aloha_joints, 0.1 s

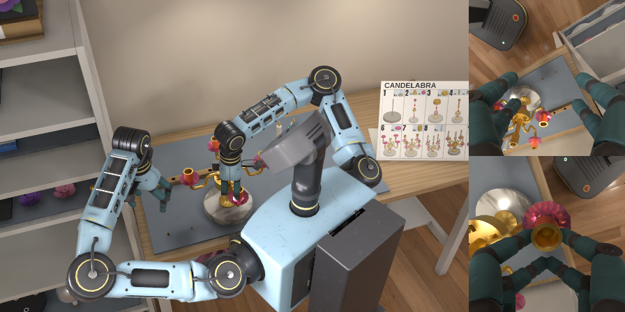R joints 120 26 -108 115 113 -76 -55, 371 -41 216, 2 0 -100, -73 68 -1, 22, tips 18 -19 130, 19 19 131, -19 5 126, -19 -5 126. L joints 125 62 -90 115 -61 104 93, 383 221 359, 6 -9 -99, 81 58 0, 65, tips 18 40 131, 19 -41 131, -19 -40 131, -19 40 131. Torso joints 647. Base. Camera -411 583 1285, 57 -46 -68, -65 -76 -3
[2.181, 1.082, -1.579, 2.003, -1.072, 1.811, 1.630, 0.58, 0.018, 0.040, 0.131, 0.019, -0.041, 0.131, -0.019, -0.040, 0.131, -0.019, 0.040, 0.131, 2.102, 0.458, -1.877, 2.014, 1.964, -1.330, -0.952, 0.20, 0.018, -0.019, 0.130, 0.019, 0.019, 0.131, -0.019, 0.005, 0.126, -0.019, -0.005, 0.126, 0.647, 0.000, 0.000, 0.000]

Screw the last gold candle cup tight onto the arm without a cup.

[2.182, 1.082, -1.578, 2.002, -1.071, 1.812, 1.630, 0.59, 0.019, 0.041, 0.131, 0.019, -0.041, 0.131, -0.019, -0.040, 0.131, -0.019, 0.040, 0.131, 2.171, 0.469, -1.950, 2.019, 2.004, -1.286, -0.407, 0.07, 0.018, 0.007, 0.118, 0.019, -0.020, 0.107, -0.019, -0.018, 0.111, -0.019, 0.018, 0.111, 0.646, 0.000, 0.000, 0.000]
